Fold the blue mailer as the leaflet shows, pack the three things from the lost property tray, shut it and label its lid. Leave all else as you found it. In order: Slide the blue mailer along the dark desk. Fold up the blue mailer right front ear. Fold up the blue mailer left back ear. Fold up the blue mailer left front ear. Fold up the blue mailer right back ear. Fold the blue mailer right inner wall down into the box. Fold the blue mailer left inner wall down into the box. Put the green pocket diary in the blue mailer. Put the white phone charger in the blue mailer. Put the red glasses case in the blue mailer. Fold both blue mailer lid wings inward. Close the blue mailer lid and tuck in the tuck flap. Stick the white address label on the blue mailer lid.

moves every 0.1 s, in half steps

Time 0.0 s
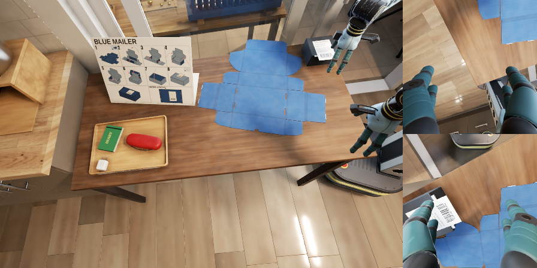C566 R619679405500600500466500406112t519434631i519566631m481566631r481434631e683638446 L608661313500600500534500594112t519566631i519434631m481434631r481566631e659628260

R502498502 L502498502
R502496502 L502494502
R502484502e498486498 L502484502e498486502
R502470502e498470500 L502470500e498470500
R504452499e498454500 L504452499e498452500
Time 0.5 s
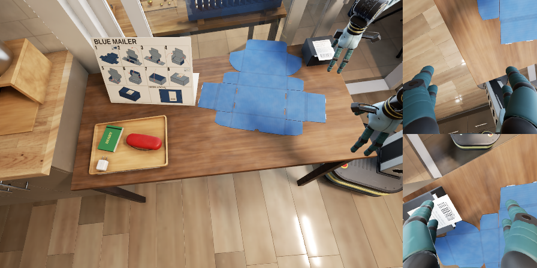C566 R619677406500600500466500406112t519434631i519566631m481566631r481434631e683636445 L608658313500600500534500594112t519566631i519434631m481434631r481566631e659626260

R504440499e498446498 L504440499e498442502
R504432501e499442496 L504430501e499438506
R502436502e499444496 L502434502e499442506
R502442502e499446496 L502440502e499446504
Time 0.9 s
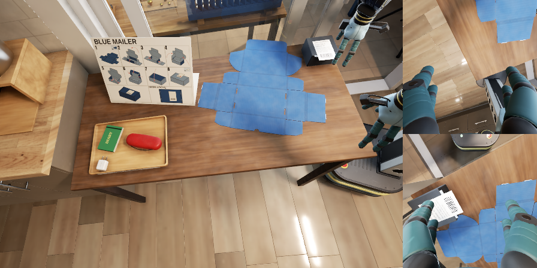C566 R620666405500600500466500406112t519434631i519566631m481566631r481434631e683626445 L608648313500600500534500594112t519566631i519434631m481434631r481566631e659617261

R502446502e498450498 L502446502e498448502
R502448500e498450498 L502448502e498448502
R502446500e498450498 L502446502e498446502
R502446502e498448498 L504446501e498446502
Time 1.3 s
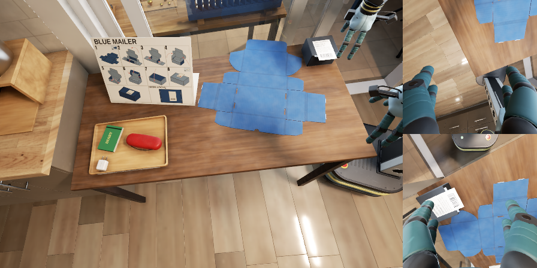C566 R619657405500600500466500406112t519434631i519566631m481566631r481434631e683617445 L608639313500600500534500594112t519566631i519434631m481434631r481566631e659608261

R502446502e498448500 L504446501e498446502
R502448502e500448500 L504446501e498446500
R502452502e498448502 L502452502e498448500
R504464501e498456502 L502464500e498454498
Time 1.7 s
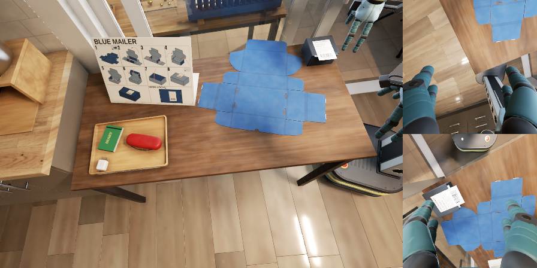C566 R619648405500600500466500406112t519434631i519566631m481566631r481434631e683608445 L608630313500600500534500594112t519566631i519434631m481434631r481566631e659599261

L502480500
hold
R502496502
hold
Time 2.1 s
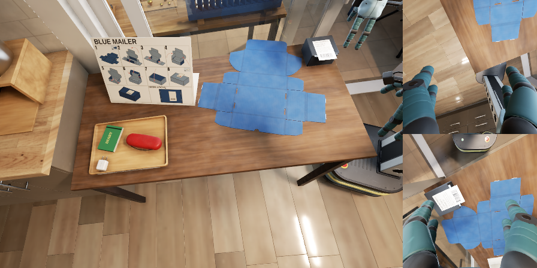C566 R619646406500600500466500406112t519434631i519566631m481566631r481434631e683605446 L608627313500600500534500594112t519566631i519434631m481434631r481566631e659595260

hold
hold
hold
B499502499
B498507496
